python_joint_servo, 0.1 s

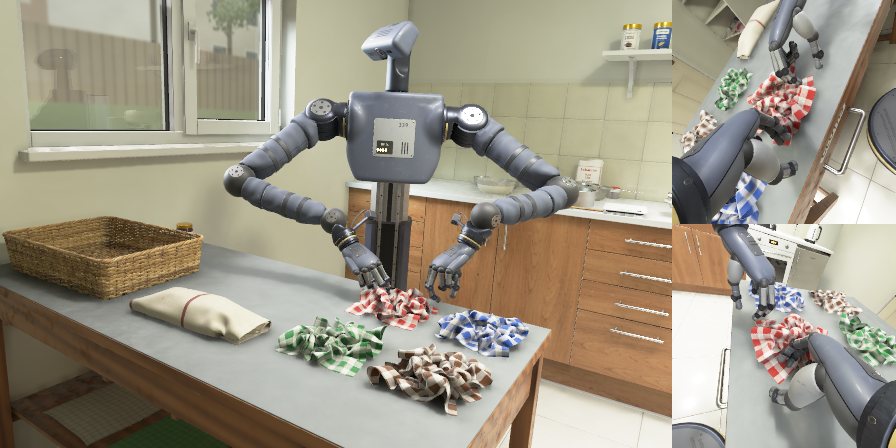R joints 44 43 -90 115 16 -36 71, 392 -14 23, -11 37 -92, 87 49 10, 40, tips 15 19 124, 24 74 125, 7 74 125, -10 40 66, -22 39 60. L joints 36 52 -63 110 62 -52 -14, 431 150 35, -3 6 -100, -44 89 7, 32, tips 15 -23 124, 24 -70 126, 6 -70 125, -10 -40 66, -21 -39 60. Torso joints 753. Base. Camera 1678 -6 463, -97 -10 -21, -11 99 4
right.servo_j([0.766, 0.756, -1.564, 2.001, 0.281, -0.623, 1.244])
right.gripper.move(0.040)
right.move_thumb(0.015, 0.019, 0.124)
right.move_index(0.024, 0.074, 0.125)
right.move_middle(0.007, 0.074, 0.125)
right.move_ring(-0.010, 0.040, 0.066)
right.move_little(-0.022, 0.039, 0.060)
left.servo_j([0.627, 0.900, -1.102, 1.928, 1.079, -0.902, -0.236])
left.gripper.move(0.032)
left.move_thumb(0.015, -0.023, 0.124)
left.move_index(0.024, -0.070, 0.126)
left.move_middle(0.006, -0.070, 0.125)
left.move_ring(-0.010, -0.040, 0.066)
left.move_little(-0.021, -0.039, 0.060)
torso.move(0.753)
base.move(0.000, 0.000, 0.000)

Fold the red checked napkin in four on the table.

right.servo_j([0.770, 0.749, -1.564, 1.994, 0.287, -0.624, 1.242])
right.move_middle(0.006, 0.074, 0.125)
right.move_little(-0.021, 0.039, 0.059)
left.move_middle(0.006, -0.071, 0.125)
left.move_little(-0.021, -0.039, 0.059)
